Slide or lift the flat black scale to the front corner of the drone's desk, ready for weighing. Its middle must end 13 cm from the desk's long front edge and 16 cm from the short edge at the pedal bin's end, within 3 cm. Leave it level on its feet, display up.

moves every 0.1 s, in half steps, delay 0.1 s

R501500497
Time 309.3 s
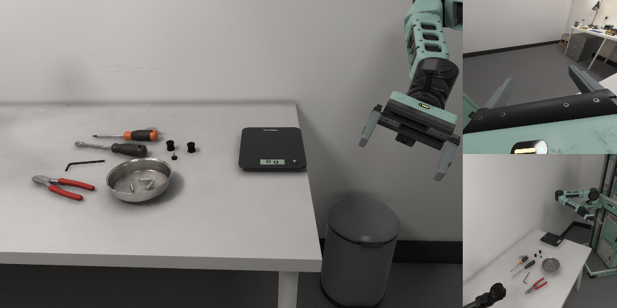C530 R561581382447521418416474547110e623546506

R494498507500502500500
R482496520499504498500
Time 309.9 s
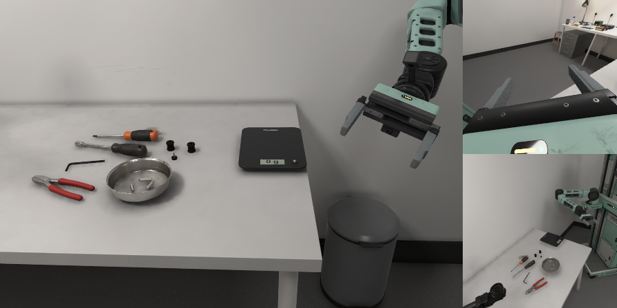C530 R553580395438523425421479558110e631543509

R464492578497536486500
R472494573496538484500
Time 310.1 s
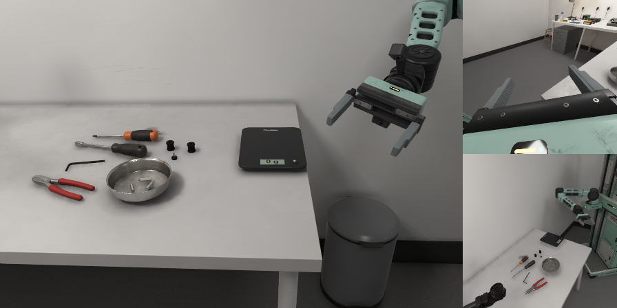C530 R549579403431525432428484567110e635540511

R480496564496538484500
R484496560497536486500e513448495
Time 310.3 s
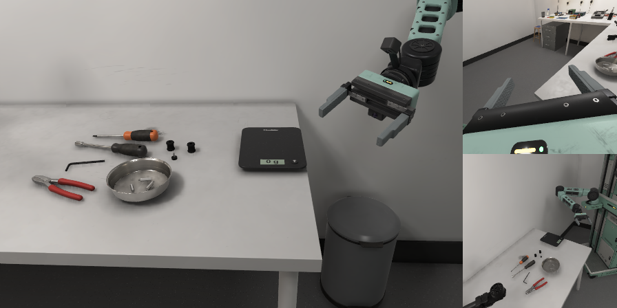C530 R547579409426528439434488575110e636538511

R487496556499536485500e507446491
R489496554498538484500e506450493
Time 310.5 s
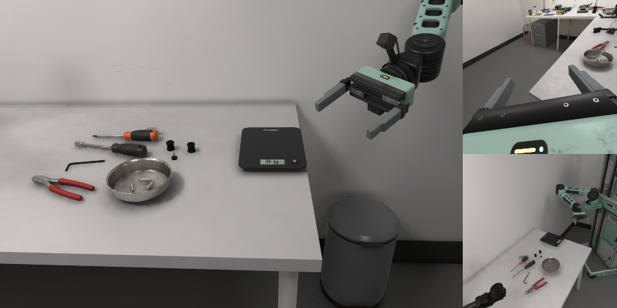C530 R546579415420531448444491582110e638533511

R493496550496538484500e500456489
R495498547497538486500e495454487
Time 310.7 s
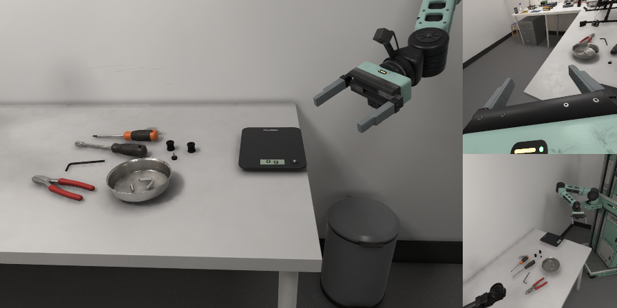C530 R545578420416535459455495589110e638528510

R496498545497536486500e492454484
R498498544496536484500e491454482
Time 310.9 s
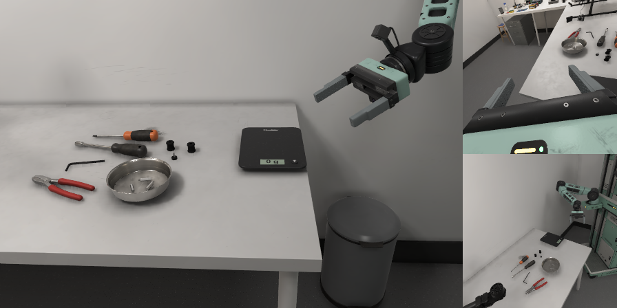C530 R544578426413540472469499595110e638521508

R499496543496538484500e488454481
R499498543498538484500
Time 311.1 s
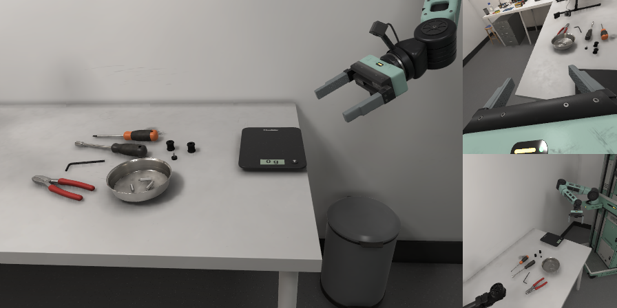C530 R544578430412543480478502598110e638519507

R501498540499536485500
R502498538499536485500
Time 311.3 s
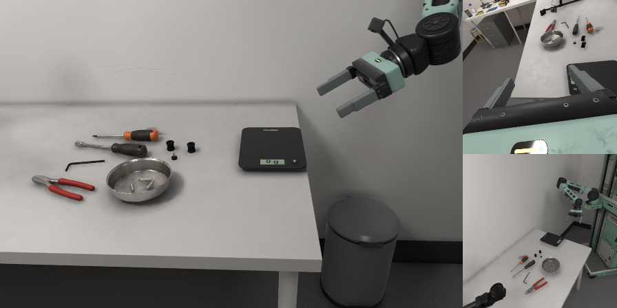C530 R544578435413549494495504600110e636512504

R504498537496538484500
R504498537496538484500
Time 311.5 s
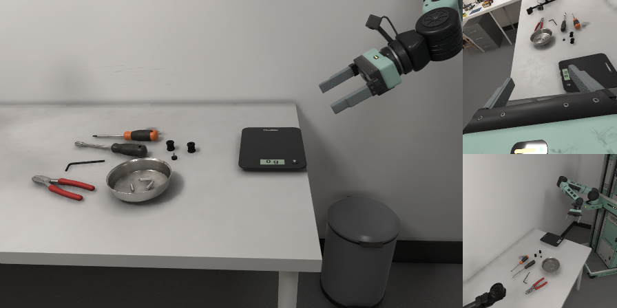C530 R544578439415553504508505600110e634508501

R504498537496538484500
R505500535496536484500
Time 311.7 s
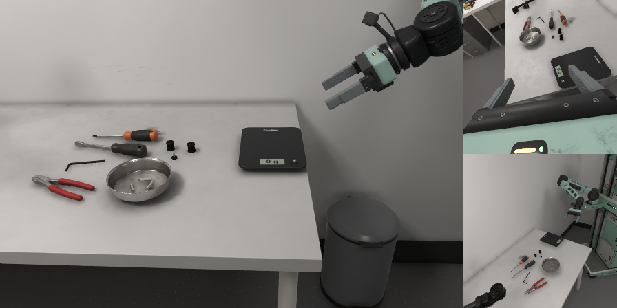C530 R544578442418557512518506598110e633507500

R507500534498536484500
R507498534499536485500
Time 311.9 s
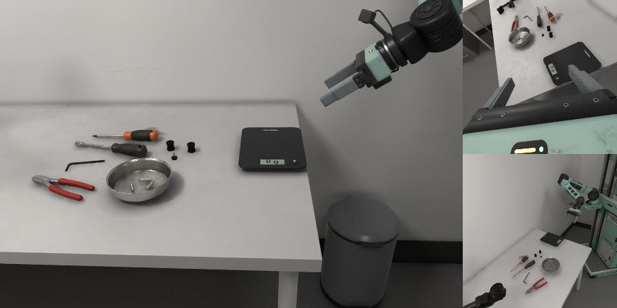C530 R545578446424561521530506595110e631503498

R508498531497538486500
R508498531496538484500
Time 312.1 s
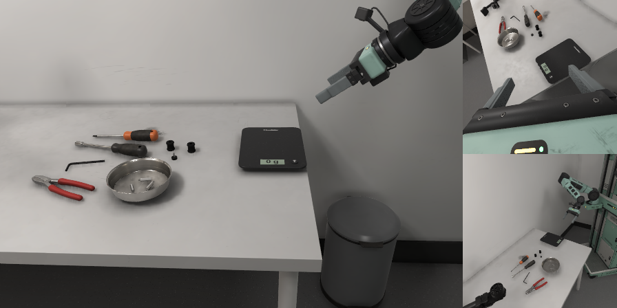C530 R546578450430565529542505590110e629500495

R509498529496536484500
R510498526497534486500
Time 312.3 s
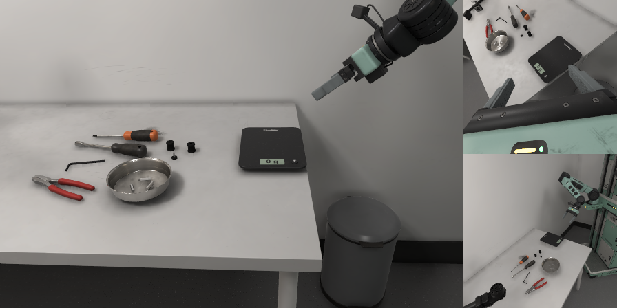C530 R547578454440570539557503582110e626497492

R508498521498528488500
R506498517498522490500
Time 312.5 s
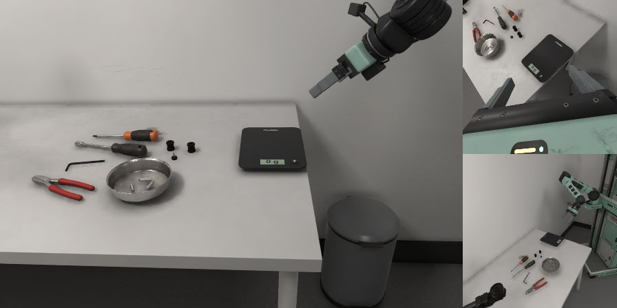C530 R547578456446572543564502577110e626497491

R504498509500512494500
R501498504501506497500
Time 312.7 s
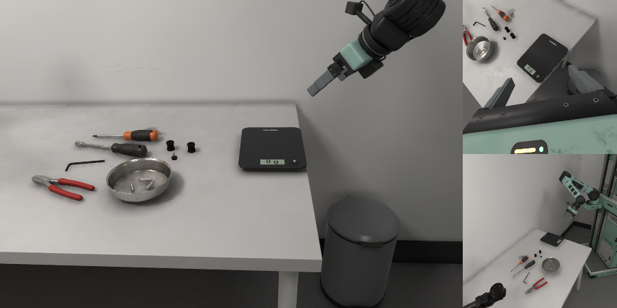C530 R548578457452574546569500572110e624496489

hold
hold
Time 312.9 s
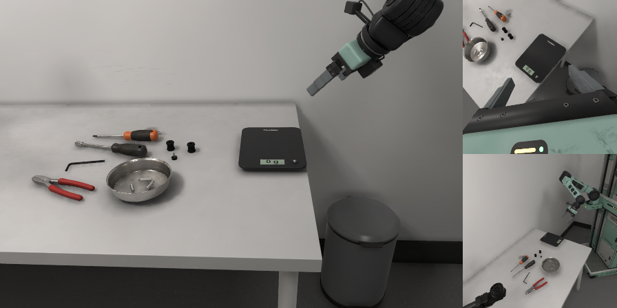C530 R548578458452574547570500572110e624496489

hold
hold
R501498497
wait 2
R493506509500506500500
R486516525497512499500
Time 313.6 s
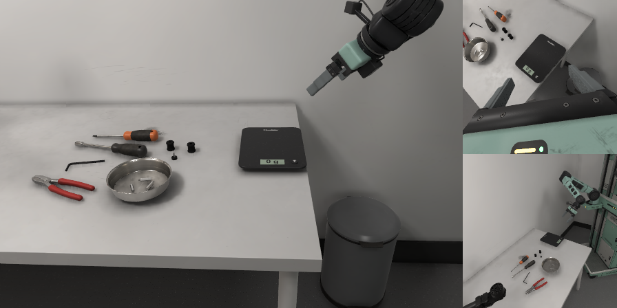C530 R548578458452574547570500571110e623496489

R476530548496522500500
R470542565495528498500e477546518
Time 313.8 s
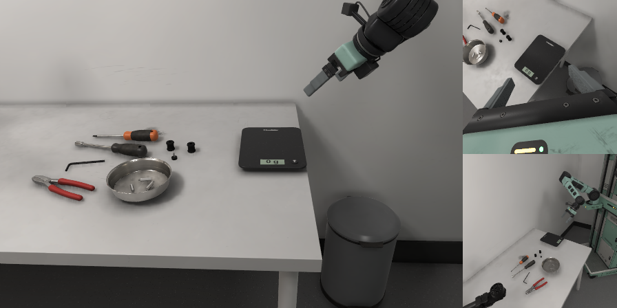C530 R546580461455575548574500568110e622499490

R463550576495534498500e470554518
R461554582495538498500e467560515
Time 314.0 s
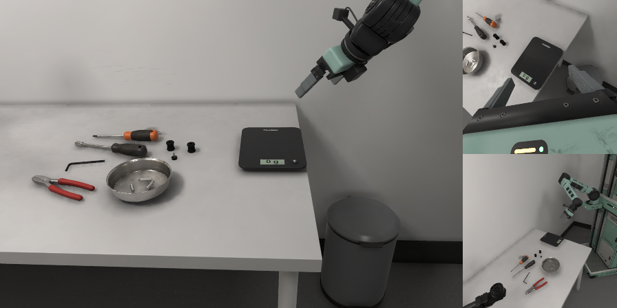C530 R542585468461577551580501559110e619504492

R460556580495538498500
R460558580495538498500
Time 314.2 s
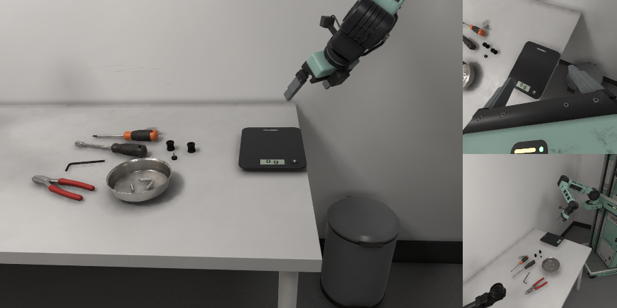C530 R538591477469578555588501548110e616510493

R461560577495538498500
R463564576493538498500
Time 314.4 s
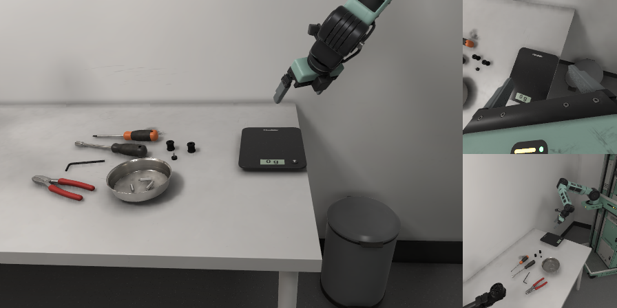C530 R535595483475579556592501539110e614513493

R465566571494538500500
R467568571496538500500
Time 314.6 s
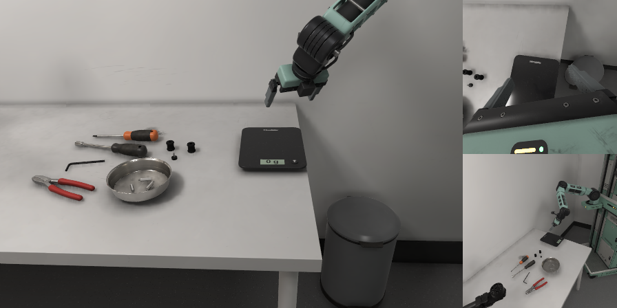C530 R531602491484581557597501526110e610519493

R467568564495536498500
R470566556495532498500
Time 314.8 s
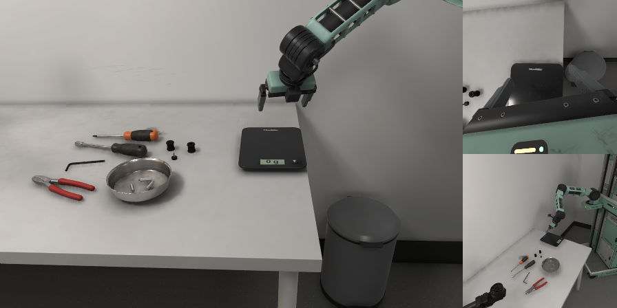C530 R527611500494582557600501510110e603530491

R478554543496526500500
R486536529498518501500
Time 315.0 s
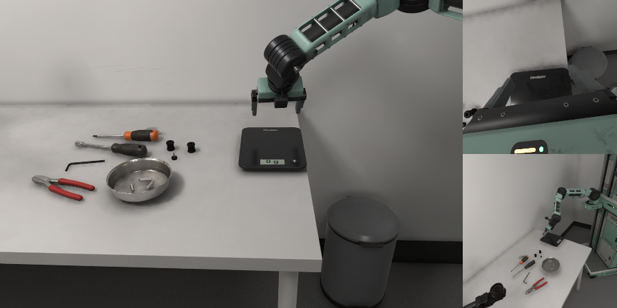C530 R524617506501583555600500499110e600537490

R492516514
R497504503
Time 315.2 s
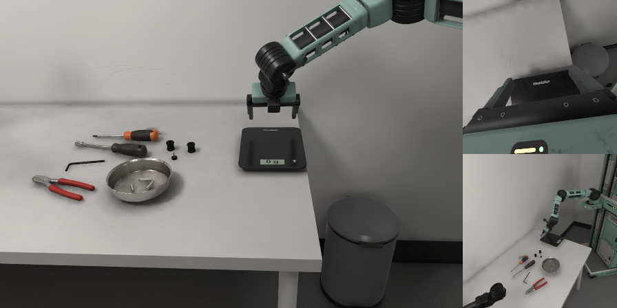C530 R523621508504584555600500493110e598539489

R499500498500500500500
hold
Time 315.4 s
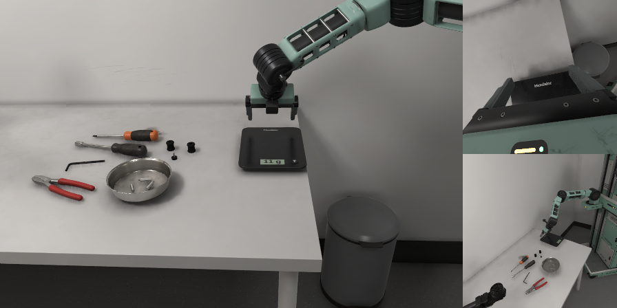C530 R523621508504584555600500493110e598539489

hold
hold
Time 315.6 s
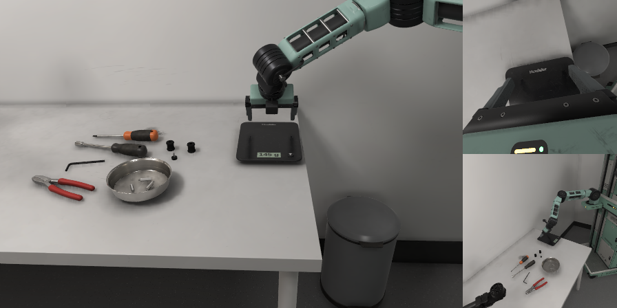C530 R523621508504584554600500493110e598539488

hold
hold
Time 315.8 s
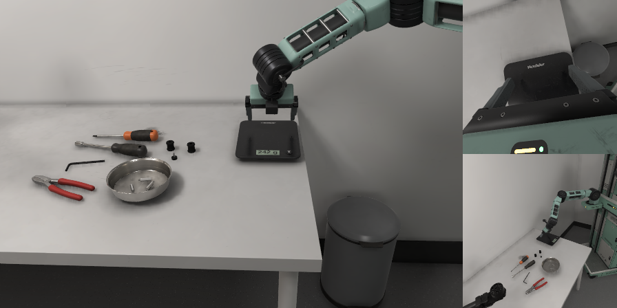C530 R523621508504584554600500493110e598539488

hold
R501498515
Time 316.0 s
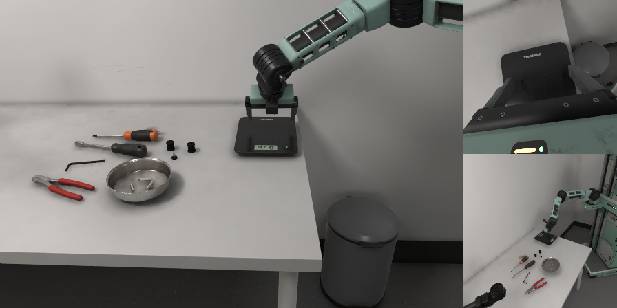C530 R523621508504584554600500493110e598539488

R500498532
R498500555502502499500
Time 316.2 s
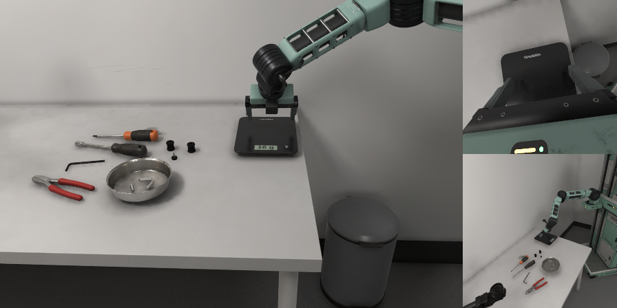C530 R523621510504584555600500493110e599540489

R496500566
R497502570
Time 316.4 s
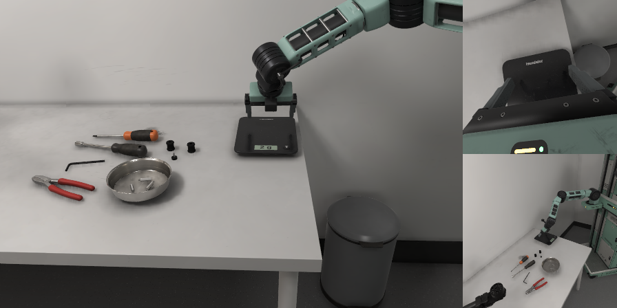C530 R522621516505583555600499492110e599541489

R497502565501502502500
R498508556
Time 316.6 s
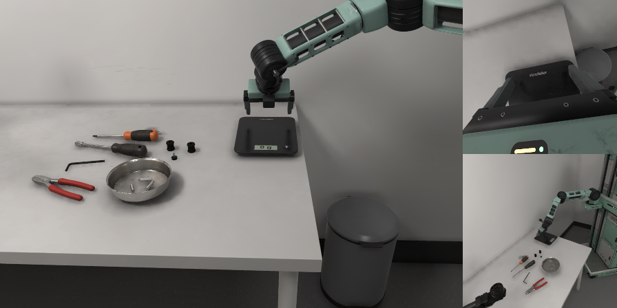C530 R522622522505583555600499492110e599542489

R500516549
R500524534
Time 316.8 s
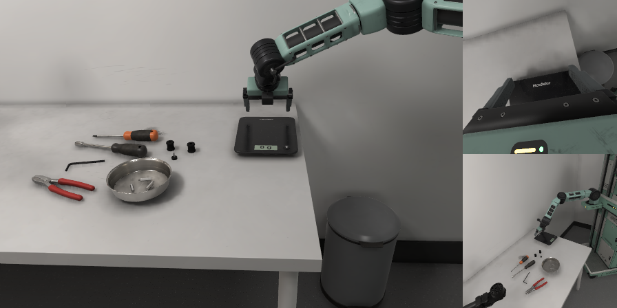C530 R522623529505584555600500491110e599546489

R501530519
R500530504
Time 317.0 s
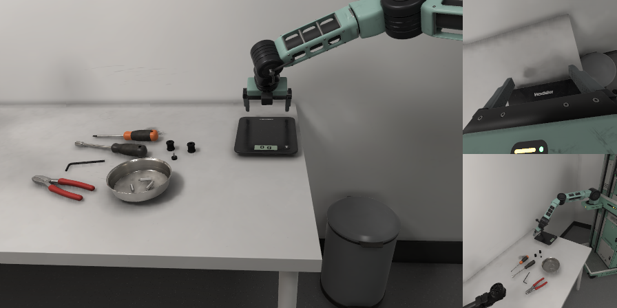C530 R522625532505583555600500491110e598547489

R500528496
R499518485
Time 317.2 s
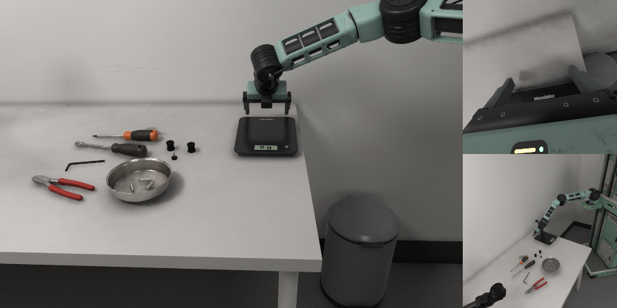C530 R522628533505583555600500491110e598549489

R499506481
R499500485
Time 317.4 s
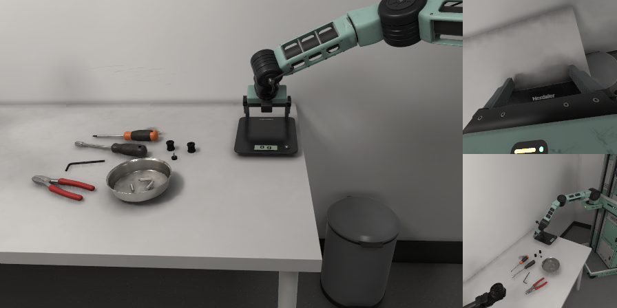C530 R522631531505583555600500491110e597551488

R500500489
hold
